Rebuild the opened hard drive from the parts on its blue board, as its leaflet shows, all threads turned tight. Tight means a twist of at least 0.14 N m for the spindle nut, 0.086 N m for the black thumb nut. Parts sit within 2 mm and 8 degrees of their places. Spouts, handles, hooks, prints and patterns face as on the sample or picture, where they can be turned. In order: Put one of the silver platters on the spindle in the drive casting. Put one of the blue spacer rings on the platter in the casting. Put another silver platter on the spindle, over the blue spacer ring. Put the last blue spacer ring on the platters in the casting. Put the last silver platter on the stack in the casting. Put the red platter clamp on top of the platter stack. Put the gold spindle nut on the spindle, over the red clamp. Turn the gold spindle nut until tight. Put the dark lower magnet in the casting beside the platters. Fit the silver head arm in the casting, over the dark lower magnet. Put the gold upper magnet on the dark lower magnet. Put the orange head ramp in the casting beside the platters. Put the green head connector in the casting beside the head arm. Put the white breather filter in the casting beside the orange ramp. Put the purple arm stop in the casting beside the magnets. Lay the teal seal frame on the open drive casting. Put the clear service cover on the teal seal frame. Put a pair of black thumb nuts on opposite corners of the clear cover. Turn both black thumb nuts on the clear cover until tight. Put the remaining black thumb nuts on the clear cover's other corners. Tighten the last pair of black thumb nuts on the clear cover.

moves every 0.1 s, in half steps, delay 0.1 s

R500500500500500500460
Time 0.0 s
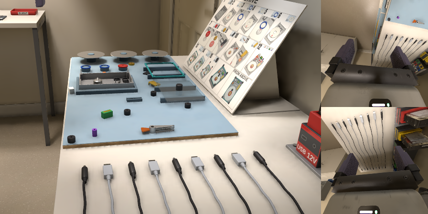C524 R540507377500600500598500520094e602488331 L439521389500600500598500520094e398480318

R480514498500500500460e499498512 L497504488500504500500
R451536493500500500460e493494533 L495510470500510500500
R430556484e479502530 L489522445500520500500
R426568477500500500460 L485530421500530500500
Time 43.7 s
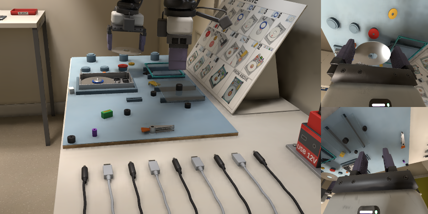C524 R512558436500600500498500400041e466493371 L471569510493600498597507523091e508481572

L442512390498498506500
L445518393498498506500
L452524410
L466526433499498502500
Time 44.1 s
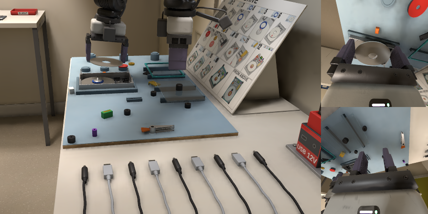C524 R512558436500600500498500400041e466493371 L459573487489599497596511524091e502493553

L480524463499498502500
L491520483
hold
L500502500
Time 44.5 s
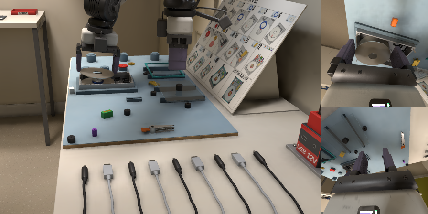C524 R512558436500600500498500400041e466493371 L457577482489599497596512525091e499495547

L499500502
hold
L500502500
L500508500
L500512500
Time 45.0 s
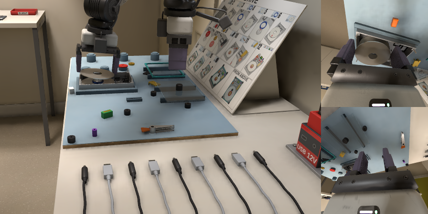C524 R512558436500600500498500400041e466493371 L457578482489599497596512525091e499495546

L500512500
L500508500
L500506500
L500506500
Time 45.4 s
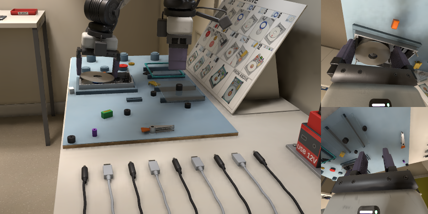C524 R512558436500600500498500400041e466493371 L457580482489599497596512525091e499496546

L500506500
L500506500
hold
L500502500
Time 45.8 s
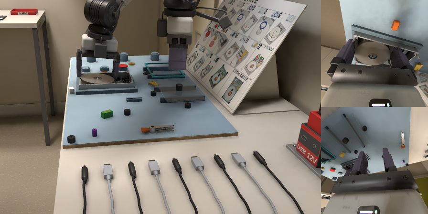C524 R512558436500600500498500400041e466493371 L457581482489599497596512525091e498496545

hold
hold
L500500500500500500510
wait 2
L500494500
L500488500
